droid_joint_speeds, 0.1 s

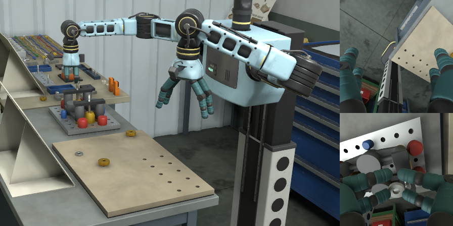R joints 75 78 -76 73 -92 89 -80, 454 -557 138, 0 1 -100, -28 -96 -1, 5, tips 18 -12 107, 19 9 106, -19 16 109, -19 -16 109. L joints 116 66 -91 102 106 -110 164, 433 316 335, 0 0 -100, 57 -82 0, 112, tips 19 66 131, 19 -66 131, -19 -66 131, -19 66 131. Torso joints 754. Base. Camera 1139 1526 831, -45 -82 -35, -88 46 5

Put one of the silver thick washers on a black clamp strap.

[-0.02, 0.01, 0.00, -0.02, 0.01, -0.02, -0.03, 0.95, 0.000, 0.000, 0.000, 0.000, 0.000, 0.000, 0.000, 0.000, 0.000, 0.000, 0.000, 0.000, 0.00, 0.00, 0.00, 0.00, 0.00, 0.00, 0.00, 0.00, 0.000, 0.000, 0.000, 0.000, 0.000, 0.000, 0.000, 0.000, 0.000, 0.000, 0.000, 0.000, 0.000, 0.000, 0.000, 0.00]
